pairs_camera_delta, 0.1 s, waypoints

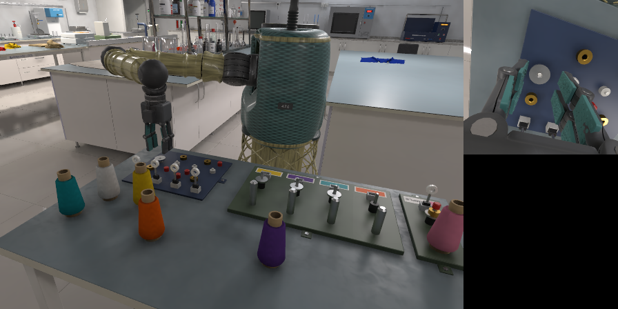R -241 -31 955, -2 91 42, 94 17 -30, 46. Camera 455, 3 -90 -43

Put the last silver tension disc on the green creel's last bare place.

position x=-2 y=+5 z=+3 rotation rx=+0.1 ry=+0.0 rz=+0.2
